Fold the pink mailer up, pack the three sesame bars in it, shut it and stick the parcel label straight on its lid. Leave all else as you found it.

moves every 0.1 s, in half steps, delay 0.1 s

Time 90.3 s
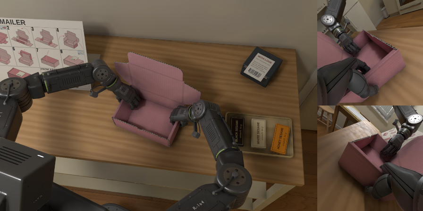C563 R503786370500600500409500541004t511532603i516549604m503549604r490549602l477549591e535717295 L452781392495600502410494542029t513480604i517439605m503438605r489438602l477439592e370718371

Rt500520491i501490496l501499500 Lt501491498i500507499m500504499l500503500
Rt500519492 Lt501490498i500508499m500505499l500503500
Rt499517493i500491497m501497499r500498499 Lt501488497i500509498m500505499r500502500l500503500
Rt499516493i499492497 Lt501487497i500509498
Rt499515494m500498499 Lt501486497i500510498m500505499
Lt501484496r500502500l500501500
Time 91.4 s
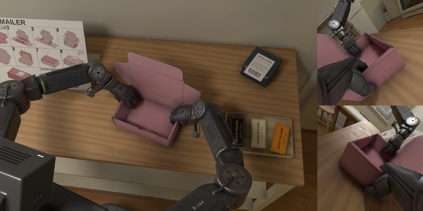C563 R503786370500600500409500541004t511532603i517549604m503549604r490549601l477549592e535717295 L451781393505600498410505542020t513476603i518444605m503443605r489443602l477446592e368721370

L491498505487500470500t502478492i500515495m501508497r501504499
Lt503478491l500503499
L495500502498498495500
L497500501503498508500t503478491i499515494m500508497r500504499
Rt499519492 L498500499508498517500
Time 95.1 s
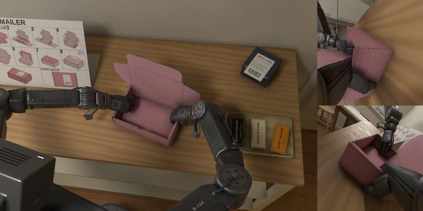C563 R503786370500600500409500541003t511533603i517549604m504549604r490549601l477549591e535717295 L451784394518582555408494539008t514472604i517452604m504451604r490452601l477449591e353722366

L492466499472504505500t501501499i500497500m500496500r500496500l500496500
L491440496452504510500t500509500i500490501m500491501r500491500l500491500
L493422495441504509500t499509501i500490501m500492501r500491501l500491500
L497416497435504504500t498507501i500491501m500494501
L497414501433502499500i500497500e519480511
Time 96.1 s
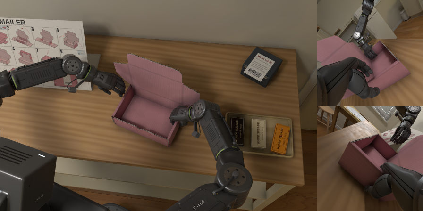C563 R503786371500600500409500541003t511533603i517549604m504549604r490549601l477549591e535717295 L440762397525597501406525522040t512487604i517434605m504434605r489434602l477432591e346711366

L444474563437426479500
L479476563420430489500
L500480559409434493500
L515484555410434491500
L521488553418432484500
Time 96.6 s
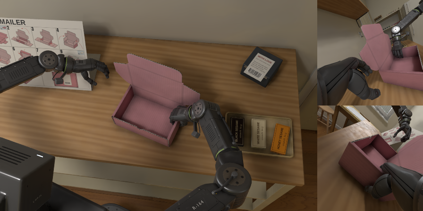C563 R502786371500600500409500541003t511533603i517549604m504549604r490549601l477549591e535717295 L430756409545586477416533458044t512489604i517433605m504433605r489433602l477430591e337710362

L525492552429424473500
L529498550442416464500
L533500549453408458500
L538500547459404454500
L531498540468420462500
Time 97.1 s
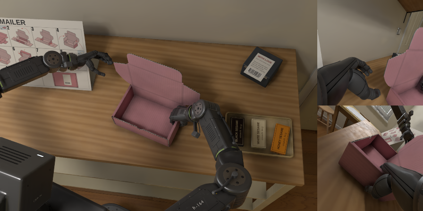C563 R502786371500600500409500541003t511533603i517548604m504549604r490549601l477549591e535717295 L436754420576559472459510410044t512489604i517433605m504432605r489432602l477430591e340711363

L518500523480450476500
Rl500499500 L507500510
L502500501499492497500
hold
hold
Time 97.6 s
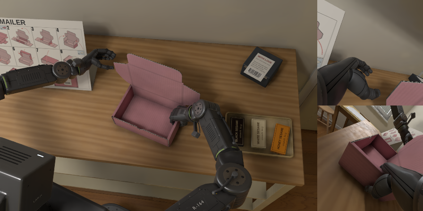C563 R502786371500600500409500541003t511533603i517549604m504549604r490549601l477549591e535717295 L440753426591541495494500400044t512489604i517433605m504432605r489432602l477430591e343709365

hold
L513500495500502500500
L524500491
L531500485500502500500
L528498482500502500500e519484512
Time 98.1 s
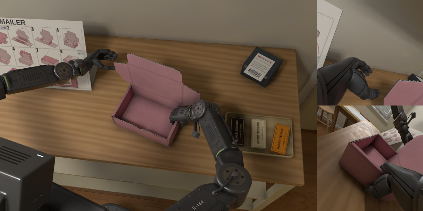C563 R502786371500600500409500541003t511533603i517549604m504549604r490549601l477549591e535717295 L442753426591541494494500400044t512489604i517433605m504432605r489432602l477430591e343708366

L518498479500504500500
L507500479
L500500474500506500500
L501498468500508500500t501503500i500498500m500498500r500497500l500498500
L505498463500510500500t501505500i500497500m500497500
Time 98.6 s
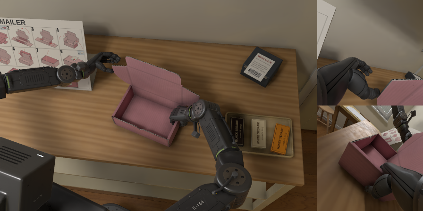C563 R502786371500600500409500541003t511533603i517548604m504549604r490549601l477549591e535717295 L445753421591541492491500400043t512488604i517433605m504432605r489432602l477430591e345706367

L510500463500512500500i500498500m500498500r500498500
L514500463500514500500t501508500i500496500m500496500r500496500l500497500
L519500460500516500500i500498500m500499500r500498500l500499500
L527500459500518500500t501510500i500495500m500495500r500495500l501498500
L535500461500522500500t501510500l501499500
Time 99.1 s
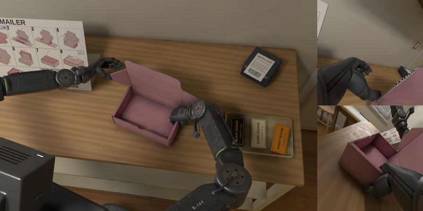C563 R503786371500600500409500541003t511533603i517548604m504549604r490549601l477549591e535717295 L447753413590541483482500402051t513492604i517428606m504429605r489428602l477426591e343707366

L541500461500526500500t501510499
L547500462500528500500t501506499i500501500m499500500r501500500l500501501
R499510497500500500500 L552500466500528500500i500501500m500501500l500501500
L555500469500528500500t500501500i500502500m500503500r500502500l500502500
L555500478500528500500t500496501m500501500r500503500
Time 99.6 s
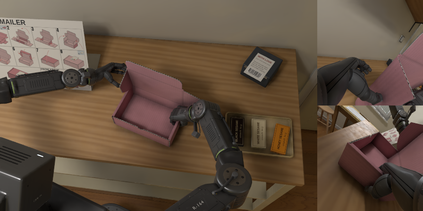C563 R503786371500600500409500541003t511533603i517548604m504549604r490549601l477549591e535717295 L456753405585541466463500407060t513499604i517426606m503426605r490425602l477426592e346713366

L553500484500526500500t501481500i500508500m500504499r500505500l499502500
L547500492t502467496i500515499m500507499
L540500498500508500500t504454486i500524496m500513498
L529500499t500506500i500498500m500501501l500501500
Lt500520502i500491500
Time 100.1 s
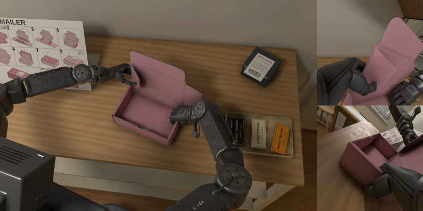C563 R502786371500600500409500541003t511533603i517548604m504549604r490549601l477549591e535717295 L465753403579541455450500413015t514467600i518442604m503436604r490430602l477429592e354719367

Lt499531504i500486501m500495501
Lt500508501i500503500m500504500r500503500l500503500
Lt500499500i500505500r500505500l500505500
Lt500498500i500505500m500505500r500505500
Li500505500m500505500r500505500l500505500
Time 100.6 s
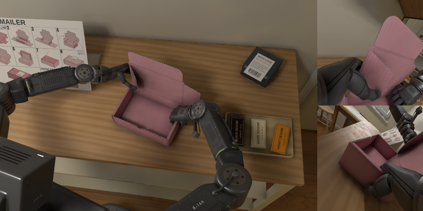C563 R502786371500600500409500541003t511533603i517548604m504549604r490549601l477549591e535717295 L466753403579541455450500413043t512491604i518436605m503436605r490434603l477433592e356719368

Li500505500m500505500r500505500l500505500
Li500505500m500505500r500506500l500505500
R502510496 Li500505500m500505500r500506500l500505500
Li500505500m500505500r500506500l500505500
Li500505500m500505500r500506500l500505500
